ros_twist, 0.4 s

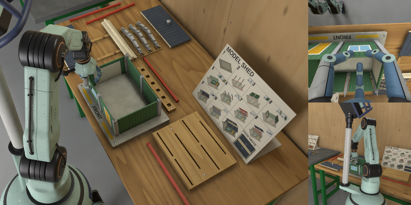R 262 350 133, 5 2 -100, 51 86 4, 33, tips 0 -25 147, 22 13 147, -21 12 147. Base. Camera 60 -569 1218, 29 51 -81, 87 -49 0

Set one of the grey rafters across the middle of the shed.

twist: {linear: {x: 0.001, y: 0.000, z: 0.107}, angular: {x: 0.00, y: 0.00, z: 0.00}}
gripper: {position: 0.034}
thumb: {thumb_x: 0.000, thumb_y: 0.000, thumb_z: 0.000}
index: {index_x: 0.000, index_y: 0.000, index_z: 0.000}
middle: {middle_x: 0.000, middle_y: 0.000, middle_z: 0.000}
cmd_vel: {linear: {x: 0.000, y: 0.000}, angular: {z: 0.000}}
